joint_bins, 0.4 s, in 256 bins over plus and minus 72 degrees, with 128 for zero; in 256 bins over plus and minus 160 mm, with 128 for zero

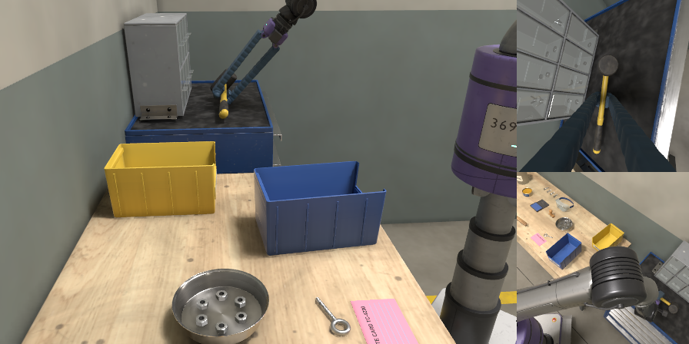R joints 87 53 105 126 24 -76, 221 -902 114, 37 -54 -76, -61 48 -63, 13. Torso joints 389. Camera 1260 162 494, -69 -59 -42, -65 76 0

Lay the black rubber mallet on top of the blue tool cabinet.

128 130 127 131 129 125 0 128
